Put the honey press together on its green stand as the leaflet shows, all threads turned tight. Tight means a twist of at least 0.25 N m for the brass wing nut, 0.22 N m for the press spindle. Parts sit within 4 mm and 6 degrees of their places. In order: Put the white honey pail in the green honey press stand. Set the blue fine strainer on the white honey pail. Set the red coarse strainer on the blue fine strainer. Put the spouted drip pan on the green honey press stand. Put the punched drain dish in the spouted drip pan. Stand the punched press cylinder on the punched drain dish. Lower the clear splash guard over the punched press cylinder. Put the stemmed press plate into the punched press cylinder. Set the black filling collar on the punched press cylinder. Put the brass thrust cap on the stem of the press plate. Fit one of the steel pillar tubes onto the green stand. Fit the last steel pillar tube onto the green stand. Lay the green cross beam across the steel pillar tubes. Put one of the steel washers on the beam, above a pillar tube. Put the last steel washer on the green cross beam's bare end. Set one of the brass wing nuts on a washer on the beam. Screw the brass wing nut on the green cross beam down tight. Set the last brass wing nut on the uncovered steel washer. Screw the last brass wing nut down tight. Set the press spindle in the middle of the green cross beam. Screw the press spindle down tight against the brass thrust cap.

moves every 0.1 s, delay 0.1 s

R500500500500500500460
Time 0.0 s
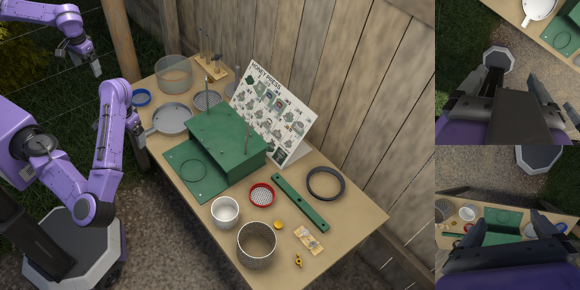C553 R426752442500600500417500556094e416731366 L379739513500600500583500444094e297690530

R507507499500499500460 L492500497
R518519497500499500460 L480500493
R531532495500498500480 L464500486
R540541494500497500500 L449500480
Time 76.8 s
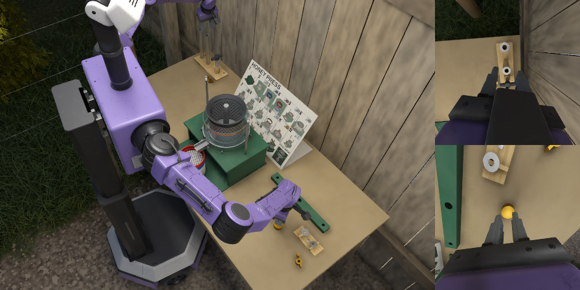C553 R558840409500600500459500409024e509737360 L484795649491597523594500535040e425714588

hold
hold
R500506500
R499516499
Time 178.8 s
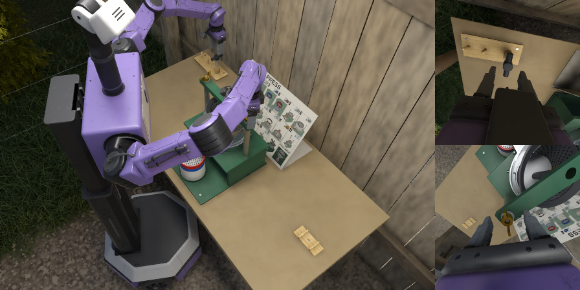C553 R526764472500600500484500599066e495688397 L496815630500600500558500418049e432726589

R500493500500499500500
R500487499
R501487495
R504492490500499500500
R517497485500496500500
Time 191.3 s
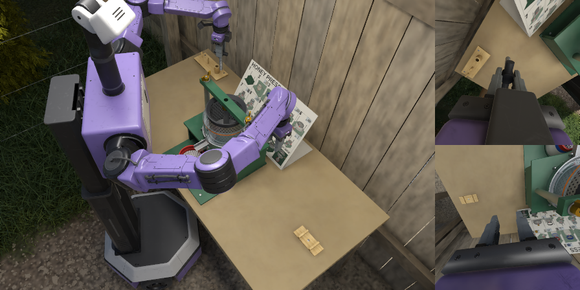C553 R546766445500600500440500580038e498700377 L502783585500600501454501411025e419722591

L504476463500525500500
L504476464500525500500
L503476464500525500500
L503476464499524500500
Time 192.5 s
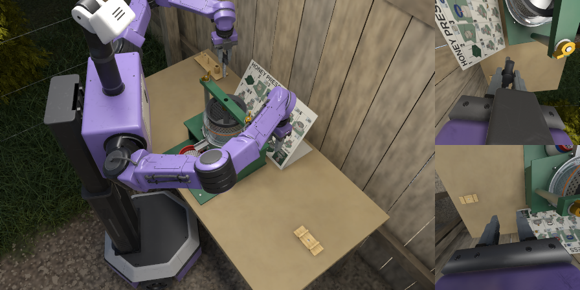C553 R546766445500600500440500580038e498700377 L505761550500600501403500476025e431709587

L503477464500525500500
L503477464500525500500
L503477464499525500500
L502477463499524500500
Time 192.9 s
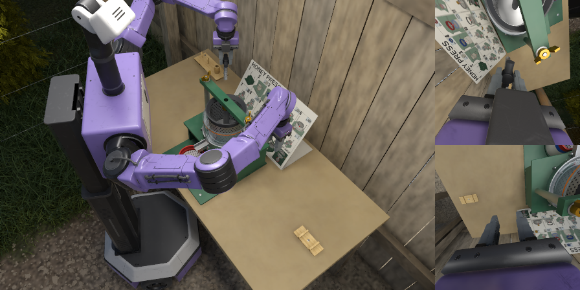C553 R546766445500600500440500580038e498700377 L507752536500600501400500509025e438700582

L502478463499524500500
L502479463500524500500
L502480464500525500500
L501481464500525500500
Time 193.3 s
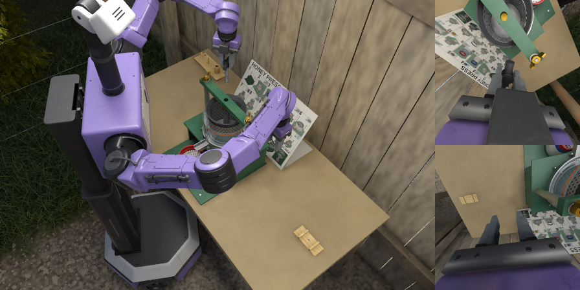C553 R546766445500600500440500580038e498700377 L508745523500600501407500537025e445694577

L500484464500524500500
L499487464500524500500
L498489464500524500500
L497491465499524500500
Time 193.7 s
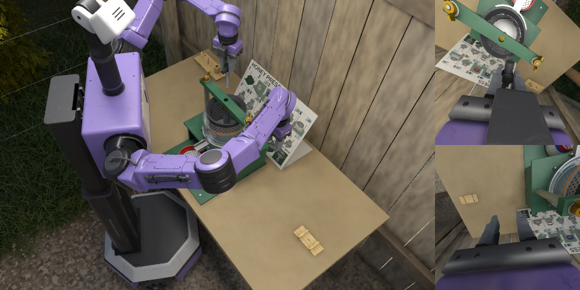C553 R546766445500600500440500580038e498700377 L508740511500600501422499562025e450689570

L497493468499522500500
L497495474499518500500
L498496483500512500500
hold
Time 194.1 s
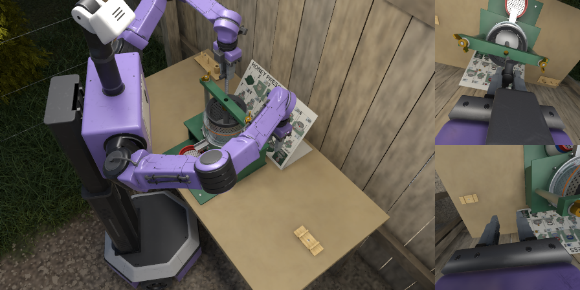C553 R546766445500600500440500580038e498700377 L507738501500600500439500580025e454687565

hold
hold
hold
hold
L499507500500500499500
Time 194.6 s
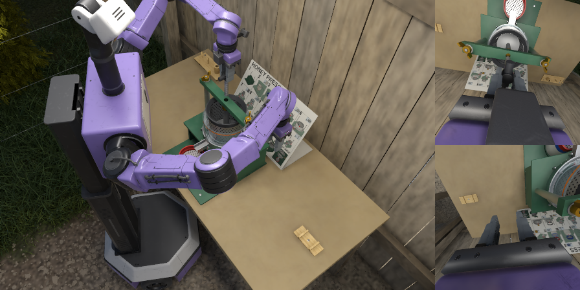C553 R546766445500600500440500580038e498700377 L507737499500600500442500581025e455686565

L498513501
L498518501
L499516501500503499500
L500511500500522500500
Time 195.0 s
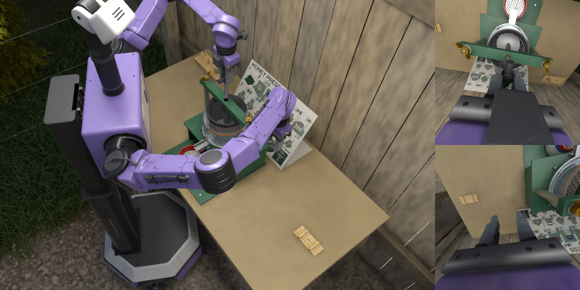C553 R546766445500600500440500580038e498700377 L506741500501600500442500581025e455688566

L500505500501545500500
L500502500501561500500
L500502500501568500500
L500502500501570501500
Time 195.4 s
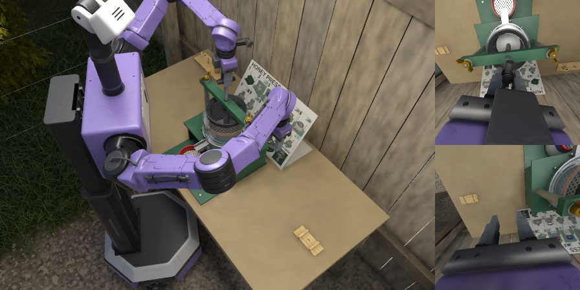C553 R546766445500600500440500580038e498700377 L506743499502600500479500598025e455689566

L500502500501566500500
L500502501501547500500
L500502501501525500500
hold
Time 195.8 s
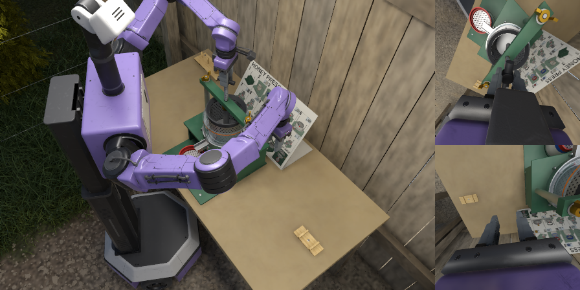C553 R546766445500600500440500580038e498700377 L506744499501600500554500584025e455688566

hold
hold
L500501501501500500500
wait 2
L500502501501500500540
